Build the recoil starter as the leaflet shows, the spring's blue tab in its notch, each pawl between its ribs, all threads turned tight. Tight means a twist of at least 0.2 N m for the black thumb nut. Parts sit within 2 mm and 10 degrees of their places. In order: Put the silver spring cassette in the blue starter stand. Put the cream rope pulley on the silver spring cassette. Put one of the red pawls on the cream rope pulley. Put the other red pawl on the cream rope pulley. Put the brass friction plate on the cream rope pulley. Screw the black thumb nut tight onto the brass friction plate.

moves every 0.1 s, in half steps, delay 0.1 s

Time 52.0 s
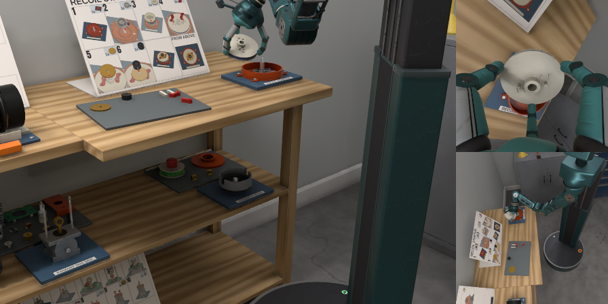C523 R515606719486591540576485563105t500439653i553530653m447531653e549578647

R558500509449566500500
R551504511456560496500
R543510511463550495500
R530516510474536495500
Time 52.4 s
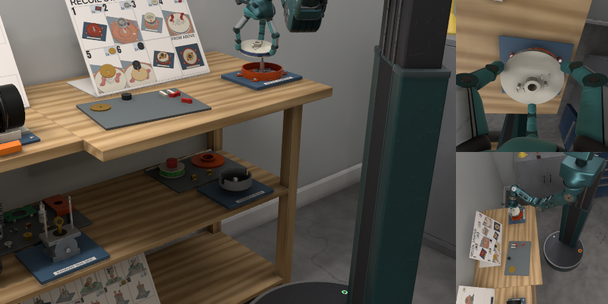C523 R527607720497599510597500525105t500439653i553530653m447531653e553571655

R517520506486522497500
R507516501494512497500
R503508500
hold
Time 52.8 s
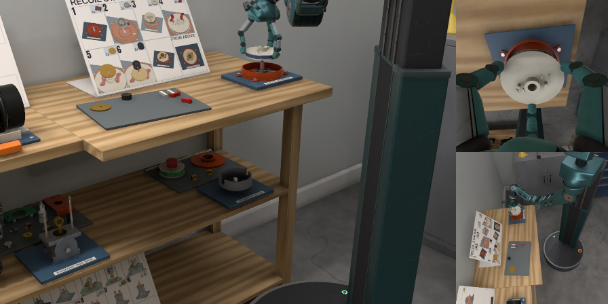C523 R531611721500600500600500510105t500439653i553530653m447531653e554568658

R500498500500500500500
R500498500
hold
R499502499
R499504499
R499510499
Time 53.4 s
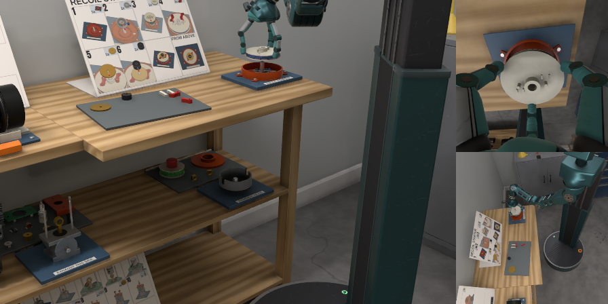C523 R531611721500600500600500510105t500439653i553530653m447531653e554568658

R500514500
R501518499
R501520499
R500522500
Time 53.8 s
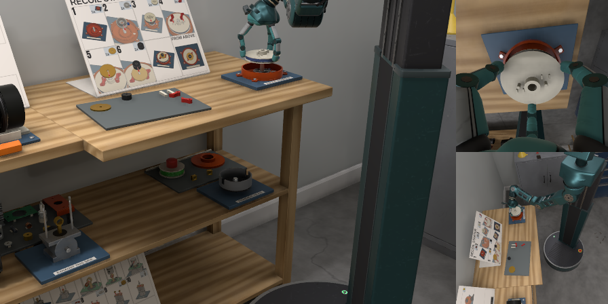C523 R530614721500600500600500510105t500439653i553530653m447531653e554569658

R500522500
R500522500i483491499m517491499
R501520499i483492499m517491499
R500516500i483492499m517491499
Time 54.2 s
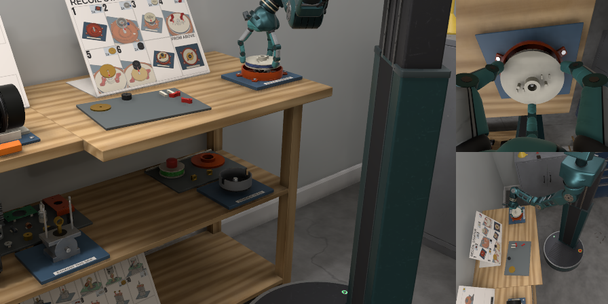C523 R531619721500600500600500510105t500439653i553530653m447531653e554569657

R500512500i483492499m517491499
R500506500i483492499m517491499
Ri483492499m517491499
Ri483492499m517491499
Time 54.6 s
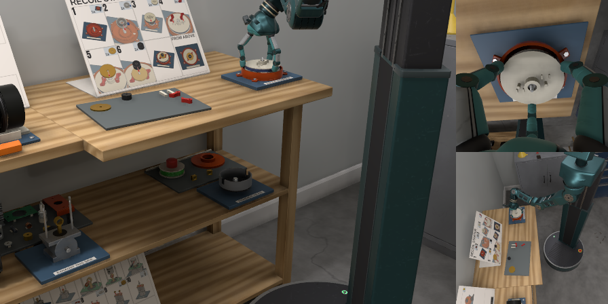C523 R531622721500600500600500510105t500439653i553530653m447531653e554570657

Rt500513500i483492499m517491499
Ri483492499m517491499
R500502500t500507500i491496500m509495500
Rt500500499i500500501m500500501
Rt500499500i501500500m499500500
R500500500t500498500i501501500m499501500
R500496500t500498501i502501500m498501500
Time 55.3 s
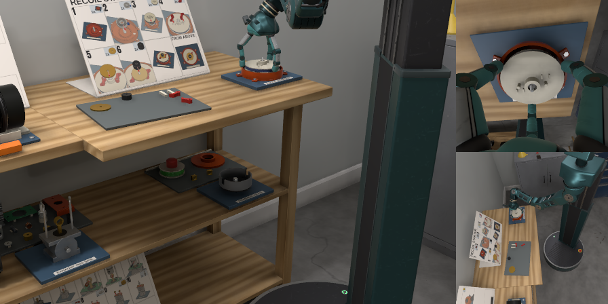C523 R531622721501600500600499510109t500437652i554531653m445531653e554570657

R500490500t500498500i502501500m498501500
R501480499t500495500i504502500m496502500
R501468499
R500462500i503502500
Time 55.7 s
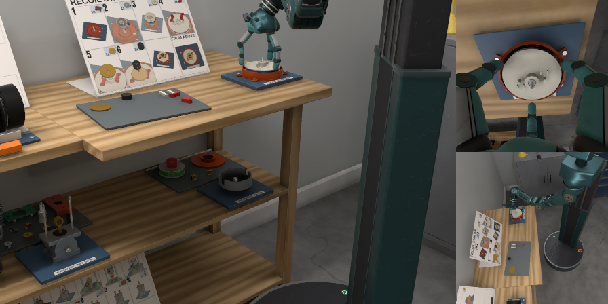C523 R531619721500600500600500510115t500434653i557533653m443533653e554570657

R499464499
R499474499499500501500
hold
hold
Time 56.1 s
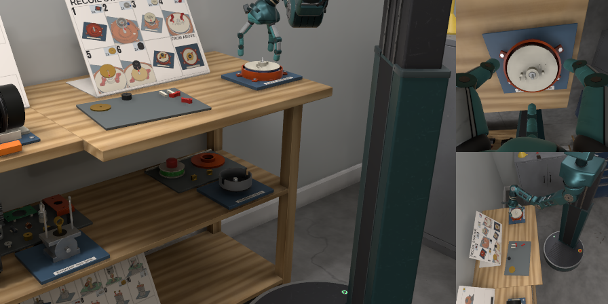C523 R530612721500600500600500510119t500432653i559534653m442534653e554569658

R500500500
hold
R500492500t500508500i497498500m503498500
R500482500503496500500t500514500i492495500m508495500
R494474497510484501500i491495500m509495500
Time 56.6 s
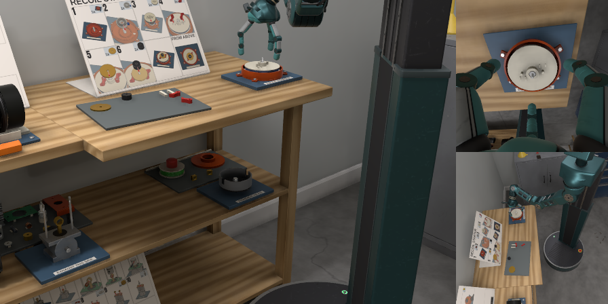C523 R531611721500600500600500510115t500435653i557533653m443533653e554568658

R487478490524470504500i491495500m509495500
R480486486538458504500i491495500m509495500
R474494483550448504500t500502500i491495500m509495500
R470498485555440501500t500504500i491495500m510494500
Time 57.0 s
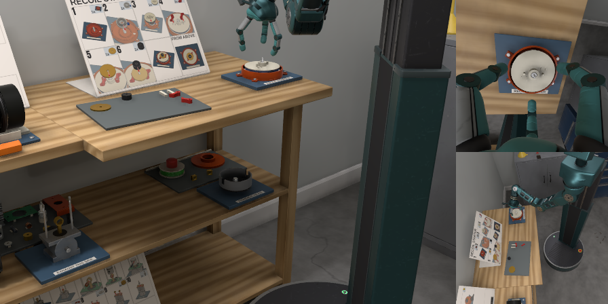C523 R527607719495598520594498533091t500445653i547527653m454527653e554573654

R467502485558438495500t500507500i490494500m510494500
R465504488559438491500t500510500i490494500m510494500
R462508490559438485500t500512500i489494500m510494500
R460508489558438478500t500512499i495497499m505497499
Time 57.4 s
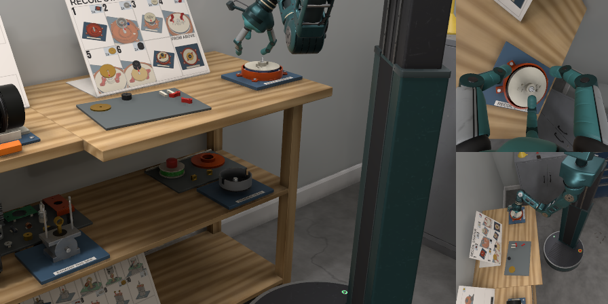C523 R520607718482582554571473565068t500454653i536521653m465520653e553582641

R459508488554440471500t500511499i495497499m505497499
R457508486546440464500t500504499i493496498m506496498
R455508483539438457500t500501500i498499500m502499500
R452508481532438450500t500501500i498499500m502499500
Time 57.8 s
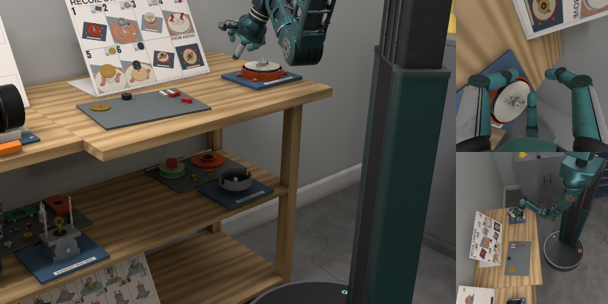C523 R511609715471565571529436571050t500465652i528516652m472516652e551587630

R452508475528438446500t500507499i494496498m506496498
R454506469525438443500t500500501i501500500m499500500
R457504464526438445500t500503500i495497499m505497499
R460504458525438446500t500498501i504502502m496502502
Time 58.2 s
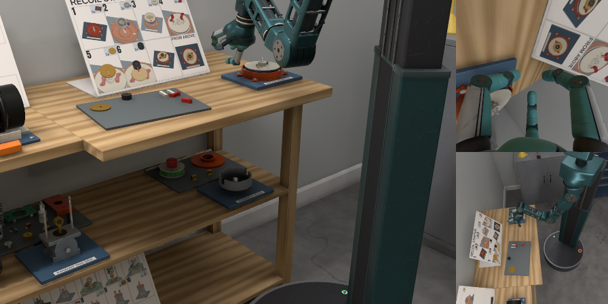C523 R501610710464563568471423556044t500467652i525515651m475515651e545587628

R461504454526438447500i503502501m497502501
R466504449526438447500
R470504445525436449500
R471502441521434447500
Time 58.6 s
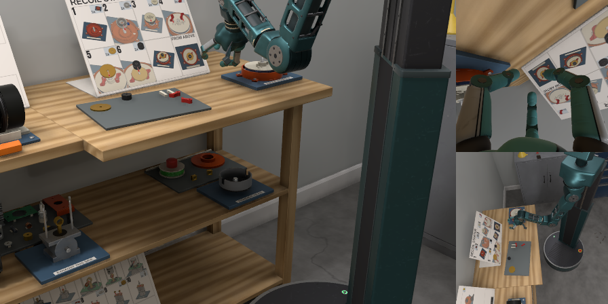C523 R493611700459566563425436518049t500467652i528516652m472516652e542589621

R474500438518432448500
R477500435514432449500
R480500432512430450500
R481500434511428452500
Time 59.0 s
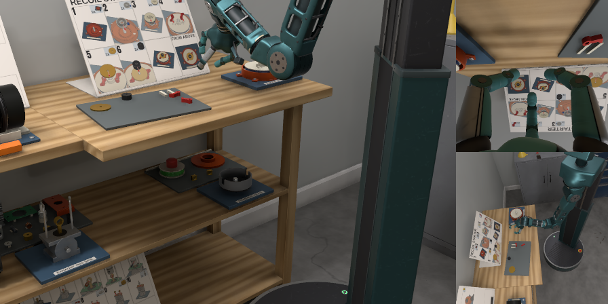C523 R488611686457575550410468471050t500467652i529517653m471517652e541591614

R484502434510428453500
R484502434510426456500
R484504431508424458500
R484504434505426460500
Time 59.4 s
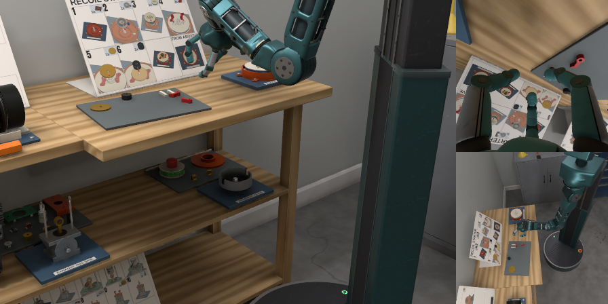C523 R484612672462586534433499426050t500467652i529517653m471517652e543592608

R484506439505430463500
R483508446507438470500
R483512455505448477500
R486514466503460483500
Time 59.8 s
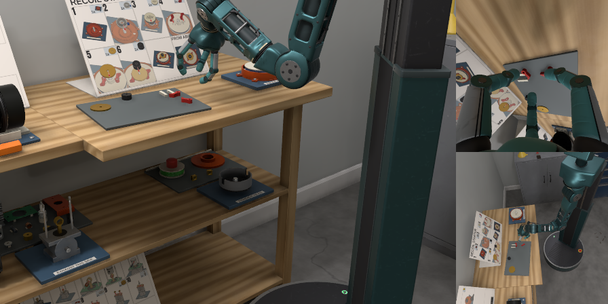C523 R481613659471593522476515404050t500467652i529517653m471517652e545593604

R488516477503472489500
R491512486501484496500
R497506494
hold
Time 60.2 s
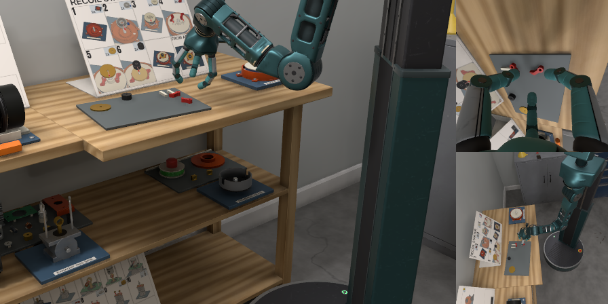C523 R479616655474595518495518402050t500467652i529517653m471517652e547593603

hold
R500500500
R499504501497502497500
R494510506494506494500
R490516510489514489500
